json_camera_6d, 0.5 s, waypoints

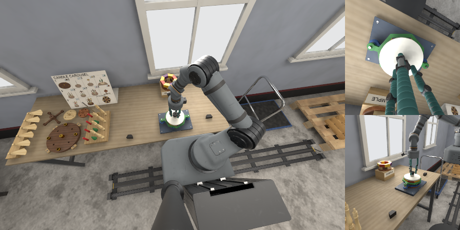R 21 -7 898, 0 47 88, -27 85 -45, 47. Base. Camera 936, 0 -46 -89
{"arm": {"position": [0.021, -0.007, 0.898], "rotation": [0.963, 0.237, -0.125, -0.268, 0.851, -0.451], "gripper": 0.047}, "base": [0.000, 0.000, 0.000]}

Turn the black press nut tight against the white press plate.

{"arm": {"position": [0.021, -0.007, 0.898], "rotation": [0.680, -0.647, 0.344, 0.733, 0.601, -0.319], "gripper": 0.047}, "base": [0.000, 0.000, 0.000]}
